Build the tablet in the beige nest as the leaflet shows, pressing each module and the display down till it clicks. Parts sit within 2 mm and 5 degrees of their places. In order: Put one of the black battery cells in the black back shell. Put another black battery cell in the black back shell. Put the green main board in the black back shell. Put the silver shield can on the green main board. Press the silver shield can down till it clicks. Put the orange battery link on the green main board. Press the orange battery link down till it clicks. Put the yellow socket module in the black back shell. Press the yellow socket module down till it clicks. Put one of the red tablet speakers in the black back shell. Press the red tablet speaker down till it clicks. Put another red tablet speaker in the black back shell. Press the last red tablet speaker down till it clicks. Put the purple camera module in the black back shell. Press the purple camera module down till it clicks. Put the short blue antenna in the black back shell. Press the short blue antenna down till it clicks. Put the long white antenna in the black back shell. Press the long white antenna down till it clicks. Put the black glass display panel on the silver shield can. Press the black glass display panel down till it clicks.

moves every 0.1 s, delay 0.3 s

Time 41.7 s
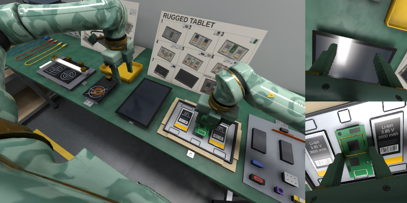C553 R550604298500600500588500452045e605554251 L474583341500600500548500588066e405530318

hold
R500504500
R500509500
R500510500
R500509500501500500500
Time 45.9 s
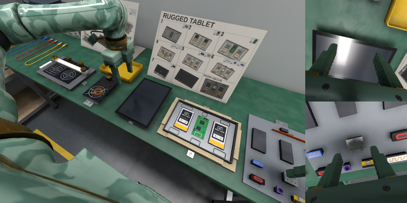C553 R607603253500600500588500452046e631543186 L474582341500600500548500588066e405530318

R500509500
R500506500
R500503500
hold
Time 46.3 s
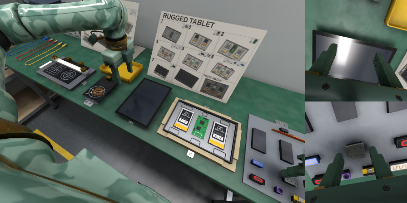C553 R608608254500600499588500452046e631545186 L474582341500600500548500588066e405530318

hold
R500500500500500499460
R500500500500500499460
R500499499501500500460
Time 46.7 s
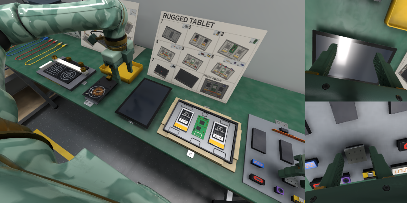C553 R608610254500600500588500452046e631545186 L474582341500600500548500588066e405530318

R500499499501500500490
R500499499500500500490
R499495500499500500490
R499491500500500500500
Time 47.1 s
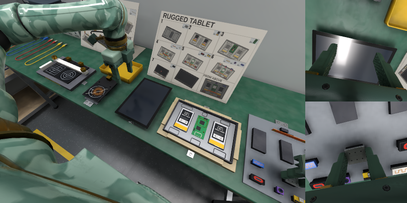C553 R608610254500600500588500452033e631545186 L474582341500600500548500588066e405530318

R498488501
R496486503
R487488511
R477492519
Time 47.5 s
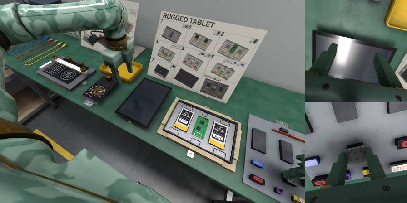C553 R608607254500600500588500452033e631545186 L474582341500600500548500588066e405530318

R467496528
R460498534
R457500537500500501500
R455500538
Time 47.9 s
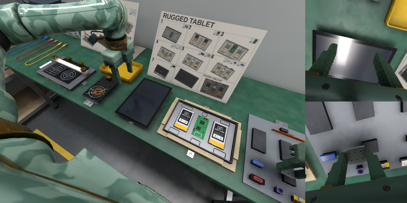C553 R598603263500600500588500452033e631546198 L474582341500600500548500588066e405530318

R456499537
R456499537
R456500538
R456501538
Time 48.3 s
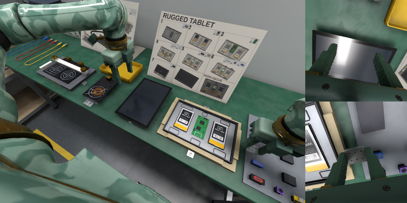C553 R579603279500600499588500452033e625550223 L474582341500600500548500588066e405530318

R458501535
R464501531500500501500
R474501523
R484501514
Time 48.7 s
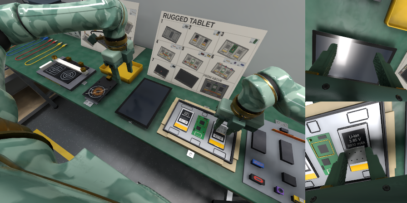C553 R562603293500600499588499452033e615552240 L474582341500600500548500588066e405530318

R493500506
R498499501501500500500
hold
hold
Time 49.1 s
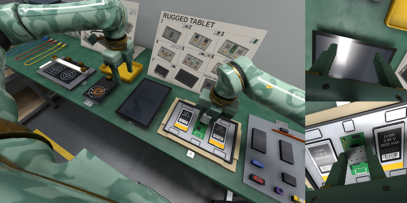C553 R552604302500600499588500452033e604552252 L474582341500600500548500588066e405530318

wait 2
R501504500
R501509500500500499500
R500511500
R500509500
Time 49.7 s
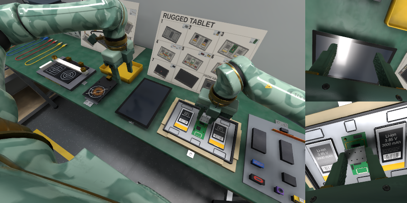C553 R552604302500600499588500452033e604552252 L474582341500600500548500588066e405530318

R500506500
R500504499
R499503499
hold
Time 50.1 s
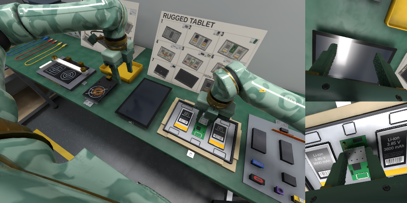C553 R552608303501600499588499452033e603554252 L474582341500600500548500588066e405530318

hold
hold
R500499500500500500510
R500498500500500500508
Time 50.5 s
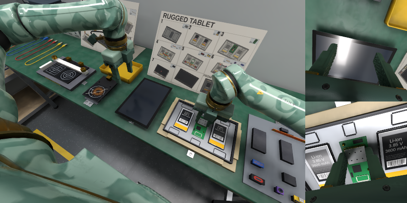C553 R552609303500600499588499452033e603555252 L474582341500600500548500588066e405530318

R500496499
R501494498
R508496495
R515498492
R513500492
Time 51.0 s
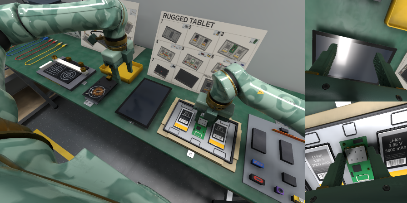C553 R552608302500600499588499452041e603554252 L474582341500600500548500588066e405530318

R507503495
R503507498
R501509499
R501509499
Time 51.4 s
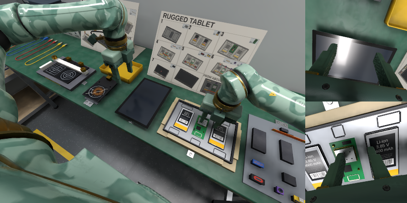C553 R556608300500600500588500452041e607554249 L474582341500600500548500588066e405530318

hold
hold
R501503500499501499475
R501498500
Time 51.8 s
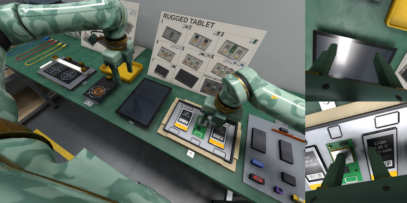C553 R557609300499600500588501452041e608555248 L474583341500600500548500588066e405530318

R503493499499499498500
R506487498500496498500
R516487497500490499500
R529491496500482500500
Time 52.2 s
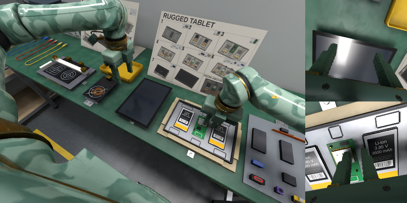C553 R557608299499600499588500452016e608554247 L474583341500600500548500588066e405530318

R543496494500474500500
R552498493500468500500
R556499493500465500500e522488471
R558499492500464499500e519489471
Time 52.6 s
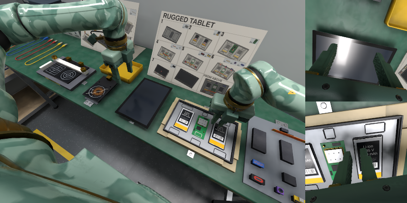C553 R565604299501600500594499466016e612549244 L474582341500600500548500588066e405530318

R558499492500464499500
R557500492500464500500
R557499492500464500500
R557499492500464499500
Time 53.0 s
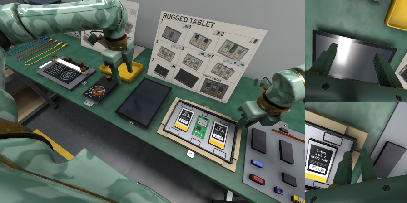C553 R589604296500600500599500517016e622544232 L474582341500600500548500588066e405530318

R553499493500466499500
R547499494500470500500
R534500495500478500500
R520500497500487499500
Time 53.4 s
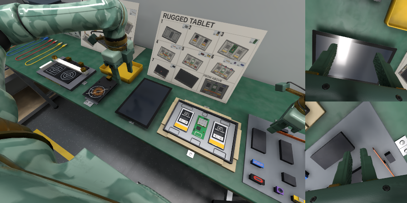C553 R614604292500600500575500566016e627539222 L474583341500600500548500588066e405530318

R510499499500494499500
hold
hold
hold
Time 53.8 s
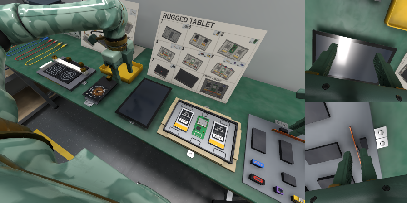C553 R630604291500600500549500587016e628537219 L474583341500600500548500588066e405530318

R503504497
R506509495
R507511495
R506512497
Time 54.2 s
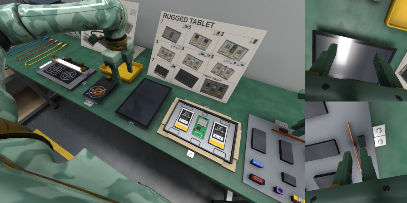C553 R631605290500600500548500588016e628537219 L474583341500600500548500588066e405530318

R504511498500499500500
R502508499
R500505499
R499503499
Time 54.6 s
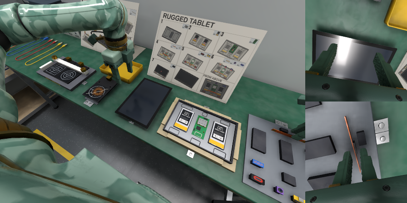C553 R634610289500600500547500588016e628540218 L474583341500600500548500588066e405530318

hold
R500500500
hold
hold
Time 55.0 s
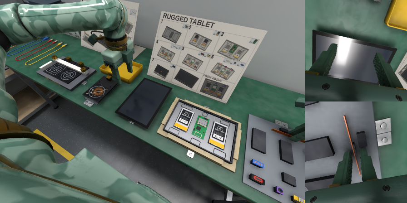C553 R634612289500600500547500588016e628541218 L474583341500600500548500588066e405530318

R500499499500500500484
hold
hold
hold
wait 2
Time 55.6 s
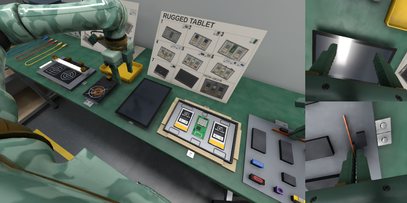C553 R634612289500600500547500588004e628541218 L474583341500600500548500588066e405530318

R500498498
R501497495
R503498492
R504499489
R503500489
R502501492
